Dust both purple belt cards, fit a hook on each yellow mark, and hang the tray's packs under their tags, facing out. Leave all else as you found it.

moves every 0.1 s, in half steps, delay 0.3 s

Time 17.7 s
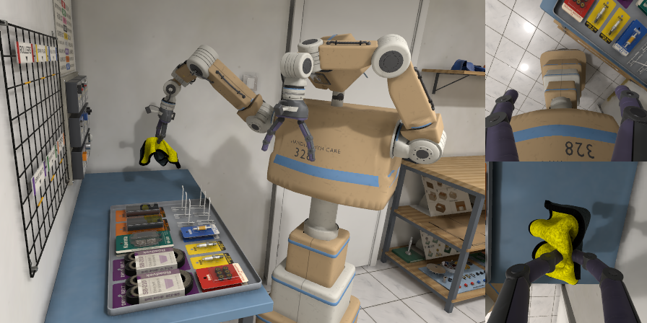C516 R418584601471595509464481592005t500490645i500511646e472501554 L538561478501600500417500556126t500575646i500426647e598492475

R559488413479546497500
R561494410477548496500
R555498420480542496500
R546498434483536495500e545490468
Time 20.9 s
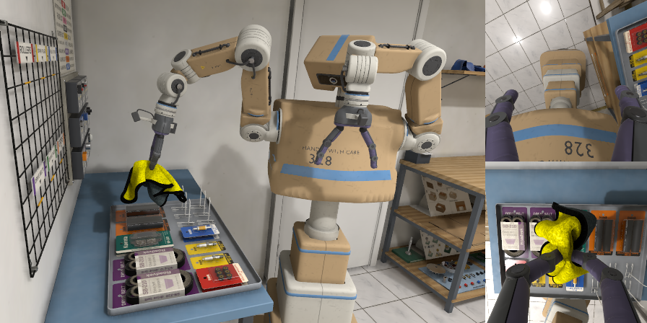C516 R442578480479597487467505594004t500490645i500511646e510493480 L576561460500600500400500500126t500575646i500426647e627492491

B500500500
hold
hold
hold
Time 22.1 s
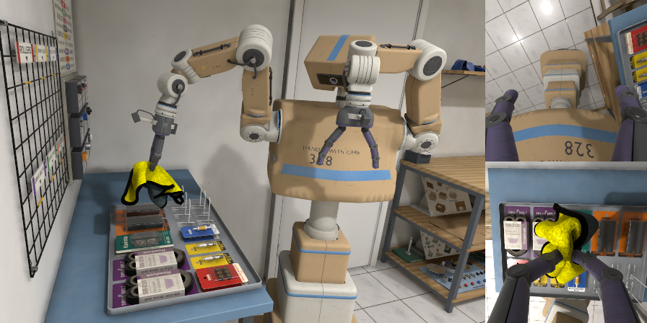C516 R442578479479597487466505594004t500490645i500511646e510493480 L576561460500600500400500500126t500575646i500426647e627492491

hold
hold
hold
hold
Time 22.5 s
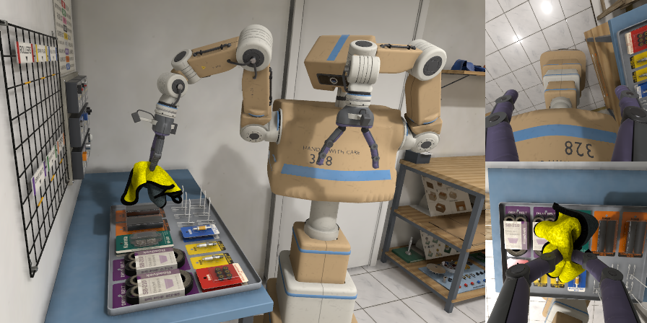C516 R442578479479597487466505594004t500490645i500511646e510493480 L576561460500600500400500500126t500575646i500426647e627492491

hold
hold
hold
hold
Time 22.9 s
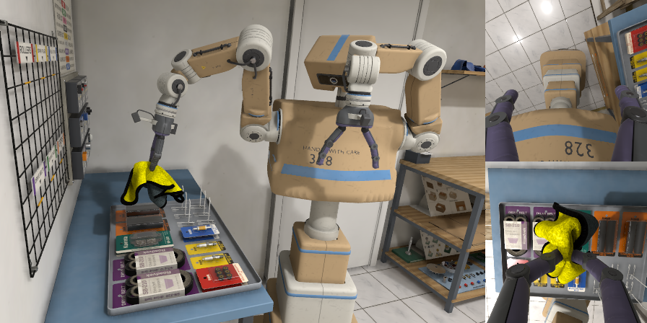C516 R442578479479597487466505594004t500490645i500511646e510493480 L576561460500600500400500500126t500575646i500426647e627492491

hold
hold
hold
hold
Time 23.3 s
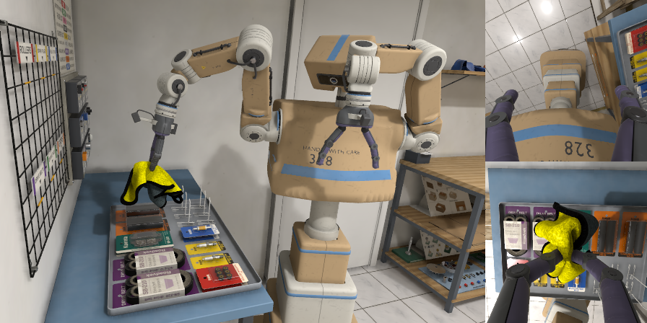C516 R442578479479597487466505594004t500490645i500511646e510493480 L576561460500600500400500500126t500575646i500426647e627492491

hold
hold
hold
hold
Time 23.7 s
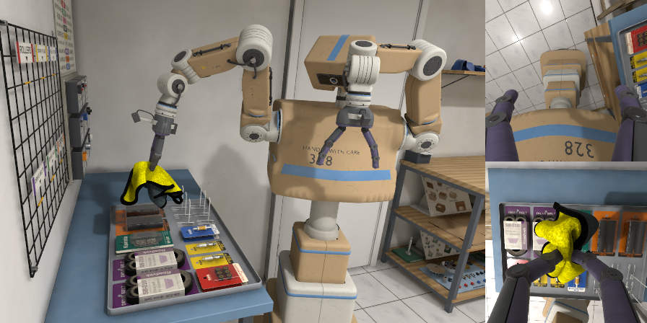C516 R442578479479597487466505594004t500490645i500511646e510493480 L576561460500600500400500500126t500575646i500426647e627492491

hold
hold
hold
hold
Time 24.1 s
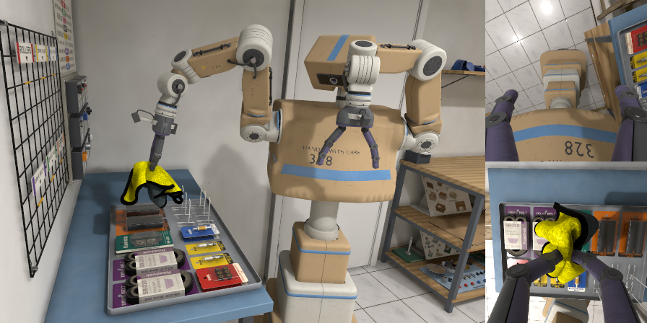C516 R442578479479597487466505594004t500490645i500511646e510493480 L576561460500600500400500500126t500575646i500426647e627492491

hold
hold
hold
hold
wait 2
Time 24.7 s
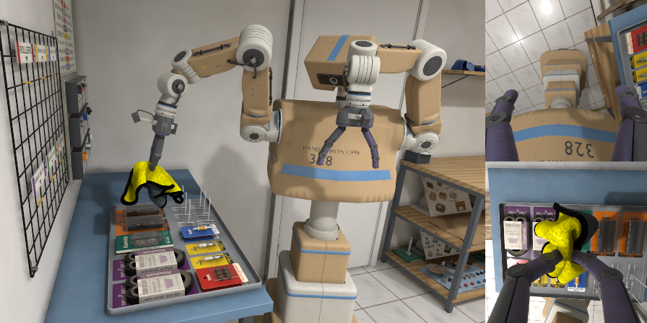C516 R442578479479597487466505594004t500490645i500511646e510493480 L576561460500600500400500500126t500575646i500426647e627492491

hold
hold
R501498501
R503506497
R506518490501500499500
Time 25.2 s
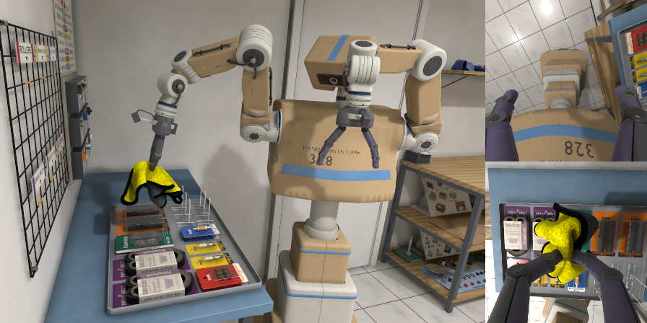C516 R442578479479597487466505594004t500490645i500511646e510493480 L576561460500600500400500500126t500575646i500426647e627492491

R509538478501500496500
R509556468502498494500
R510572461502498494500
R513580455502500494500
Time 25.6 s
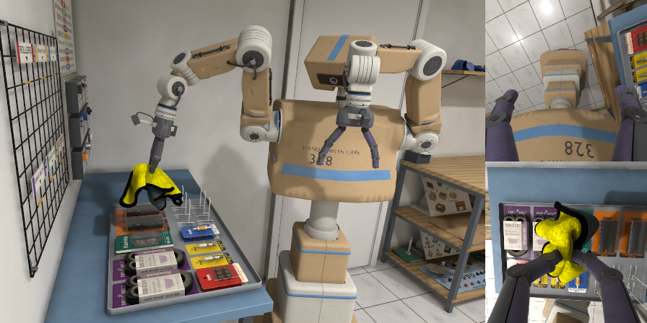C516 R442580478479597487466505594004t500490645i500511646e510494478 L576561460500600500400500500126t500575646i500426647e627492491

R513584452501500493500
R513586452501498493500e471552463
R513586452501498493500e473554468
R511582454501498493500e474558469
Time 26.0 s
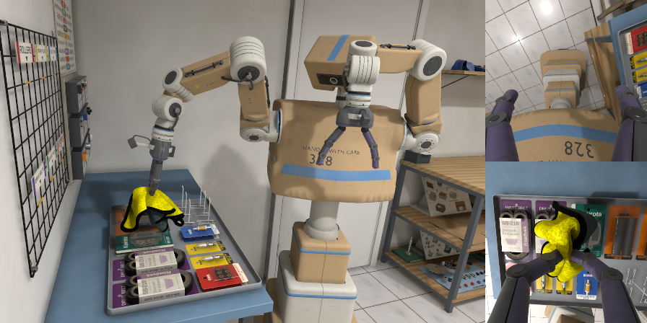C516 R444598468485598490467504594004t500490645i500511646e504505467 L576561460500600500400500500126t500575646i500426647e627492491

R510576461502500494500e477558472
R509570468501500496500
R507556480
R505542488499498499500
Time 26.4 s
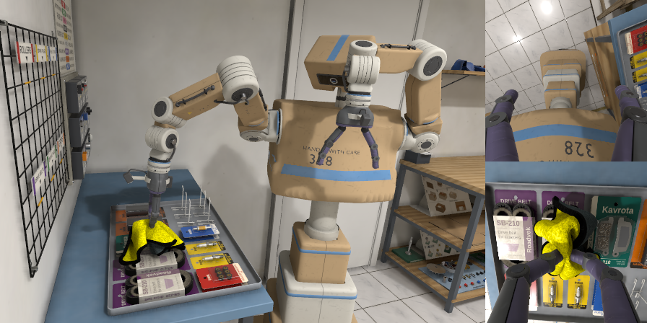C516 R447617457491599492466504594004t500490645i500511646e499517461 L576561460500600500400500500126t500575646i500426647e627492491

R503526497
R501514501
hold
R503498503
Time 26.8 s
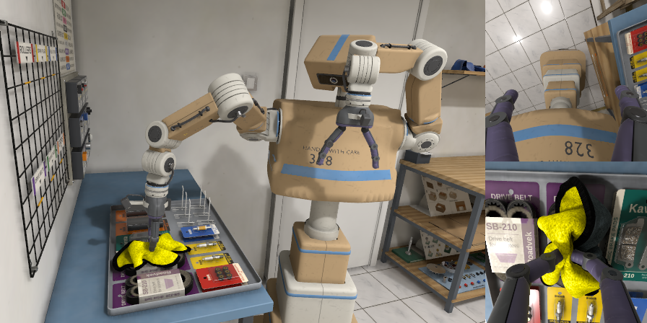C516 R448629453493600493466504594004t500490645i500511646e496525458 L576561460500600500400500500126t500575646i500426647e627492491

hold
hold
hold
R501502501
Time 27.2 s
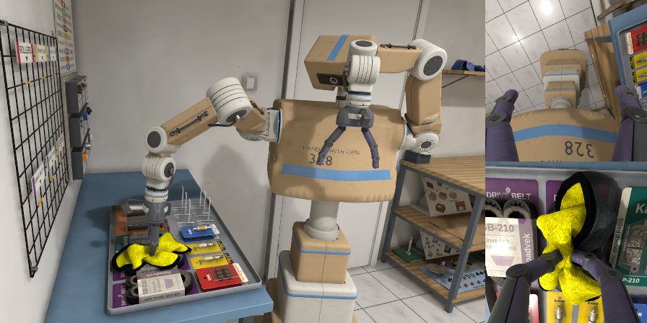C516 R448630453493600493466504594004t500490645i500511646e496525458 L576561460500600500400500500126t500575646i500426647e627492491

R501506501
R500508503
R502508504
R503508503
R501496501
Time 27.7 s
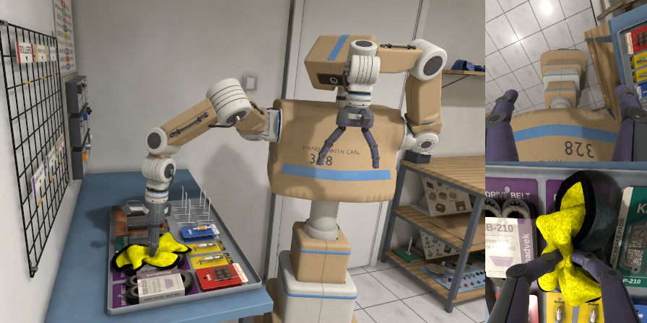C516 R448631453493600493466504594004t500490645i500511646e495527457 L576561460500600500400500500126t500575646i500426647e627492491

hold
hold
hold
hold
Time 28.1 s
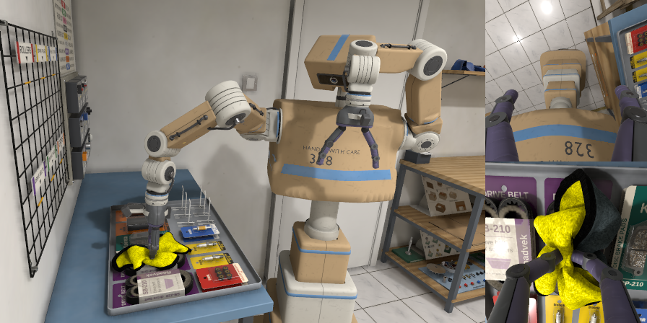C516 R448632453493599493466504594004t500490645i500511646e495527457 L576561460500600500400500500126t500575646i500426647e627492491

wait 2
R493498499
R478498494
R457498486500502500500
R439498475
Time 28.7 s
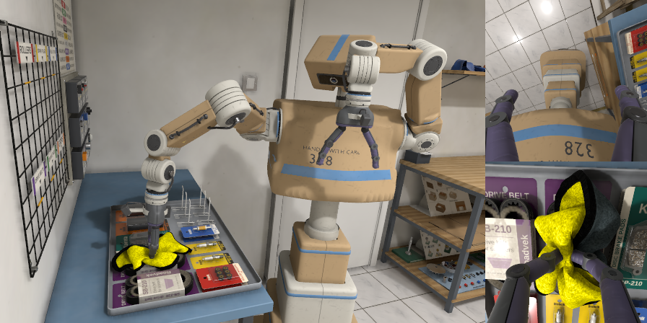C516 R447632453493599493466504594004t500490645i500511646e495527457 L576561460500600500400500500126t500575646i500426647e627492491

R451496467
R485494463
R527494476
R564498498
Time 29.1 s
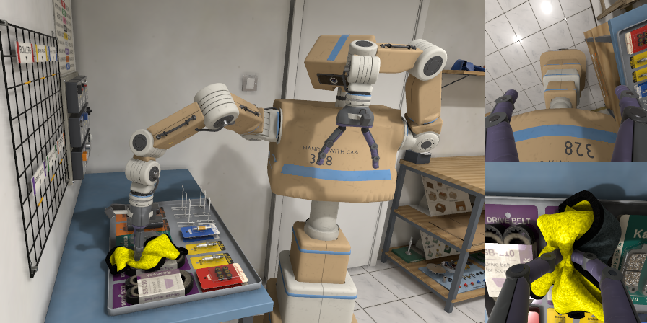C516 R436632448494600494467504594004t500490645i500511646e486530460 L576561460500600500400500500126t500575646i500426647e627492491

R582500519
R588500530
R586500536
R583502539
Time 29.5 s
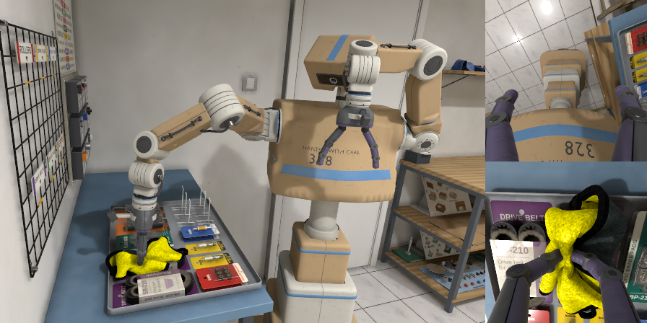C516 R447632446493599493467504594004t500490645i500511646e496529457 L576561460500600500400500500126t500575646i500426647e627492491

R565502550
R542502567
R509504577
R476504578
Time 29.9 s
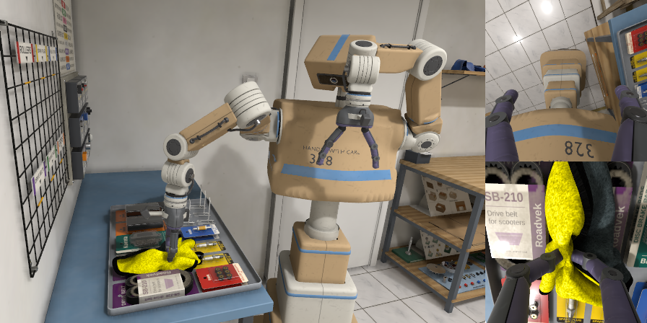C516 R462633452492599492467505594004t500490645i500511646e507527455 L576561460500600500400500500126t500575646i500426647e627492491

R448502556
R428500527
R415500502
R411498483
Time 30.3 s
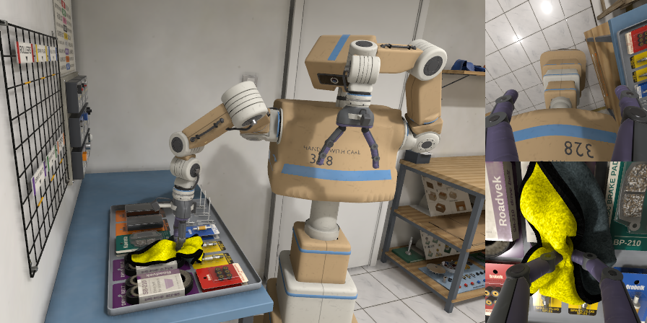C516 R460633468493599492467505594004t500490645i500511646e501527456 L576561460500600500400500500126t500575646i500426647e627492491

R412496473
R410494469
R426494466
R451494459
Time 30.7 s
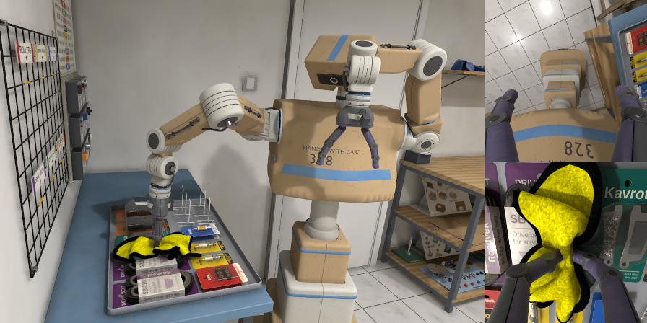C516 R442633465494600493467504594004t500490645i500511646e488530459 L576561460500600500400500500126t500575646i500426647e627492491

R495494466
R537496485
R570498506
R584500523
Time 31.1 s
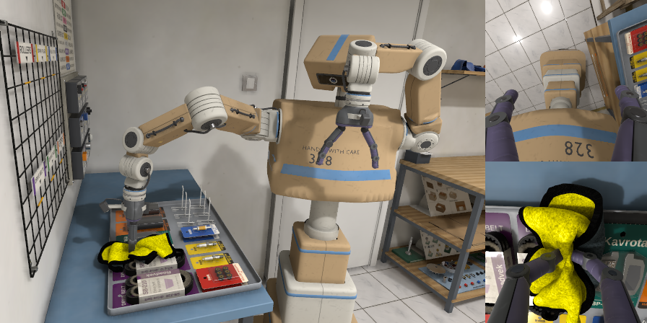C516 R432633458494600494467504594004t500490645i500511646e483532461 L576561460500600500400500500126t500575646i500426647e627492491

R587502532
R590504534
R584504523
R574504510
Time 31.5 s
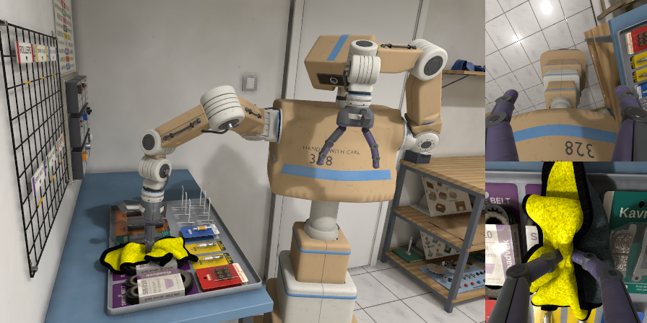C516 R448633461492599493467504594004t500490645i500511646e496530456 L576561460500600500400500500126t500575646i500426647e627492491

R546504487
R505504467
R465502458
R433498462
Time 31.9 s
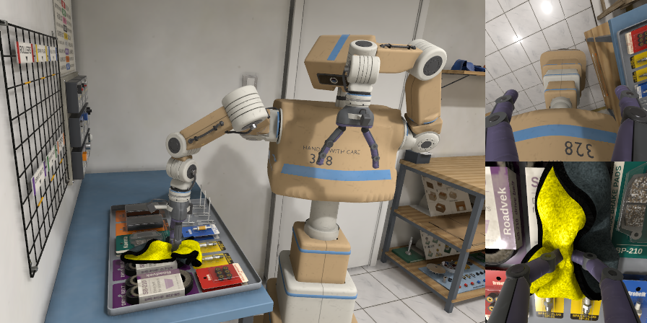C516 R463634462492599493467504594004t500490645i500511646e508529454 L576561460500600500400500500126t500575646i500426647e627492491

R430496473
R444496482
R468496491
hold
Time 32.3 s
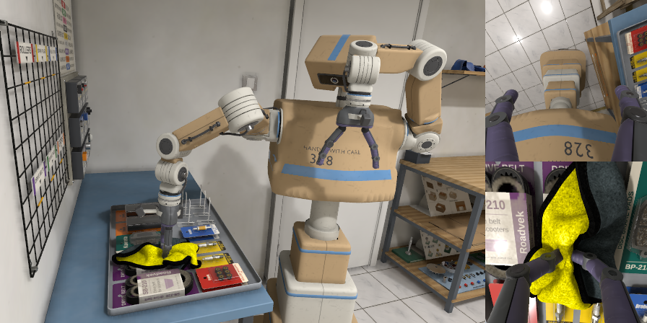C516 R452633455493600493467504594004t500490645i500511646e500531455 L576561460500600500400500500126t500575646i500426647e627492491

hold
R497498503
hold
hold
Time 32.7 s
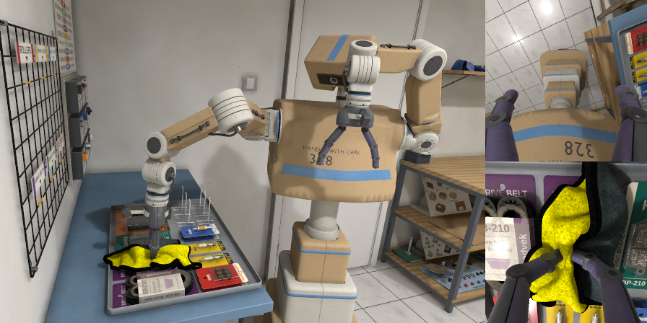C516 R448633453493600493467504594004t500490645i500511646e497531455 L576561460500600500400500500126t500575646i500426647e627492491

hold
hold
R501490501
R501482499
R505476491
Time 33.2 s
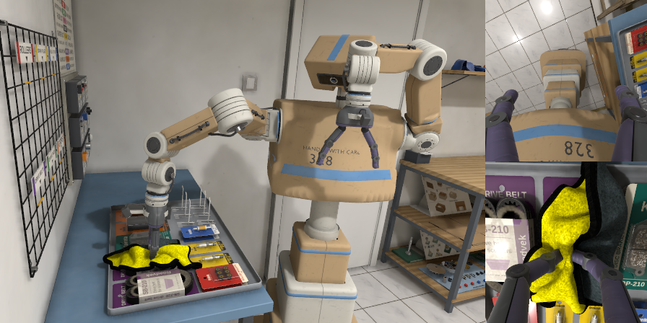C516 R448633453493600493467504594004t500490645i500511646e497531455 L576561460500600500400500500126t500575646i500426647e627492491

R510472480
R516472461
R522478442
R527488428499498499500
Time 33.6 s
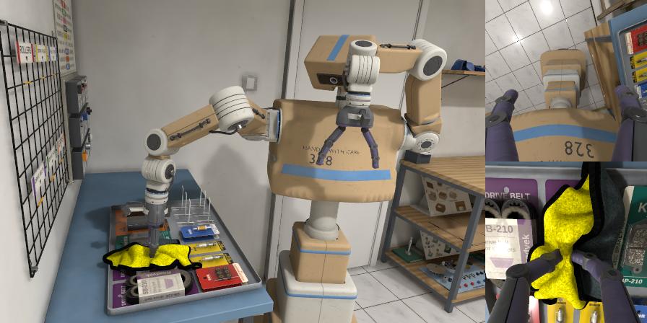C516 R448630452493600493467504594004t500490645i500511646e499529456 L576561460500600500400500500126t500575646i500426647e627492491

R529496422
R526506432
R522512445497500500500
R515518465
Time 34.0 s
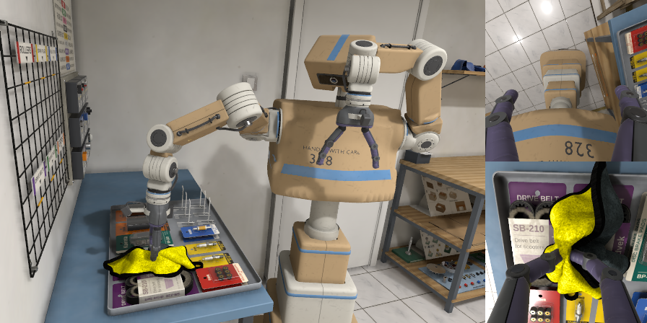C516 R453627438494600493466504594004t500490645i500511646e503528455 L576561460500600500400500500126t500575646i500426647e627492491

R510520482
R504516496
R503510500e489506501
R501504501
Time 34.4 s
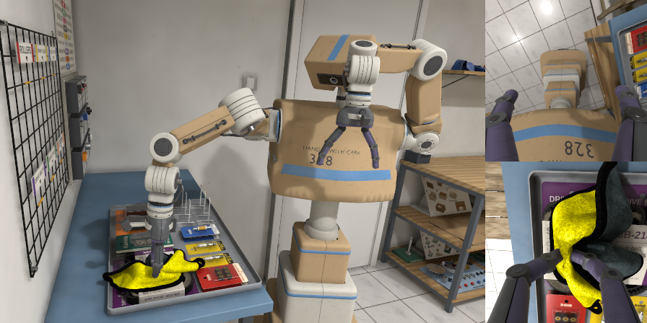C516 R456630427494600492466505594004t500490645i500511646e504532454 L576561460500600500400500500126t500575646i500426647e627492491

hold
hold
hold
R499500501
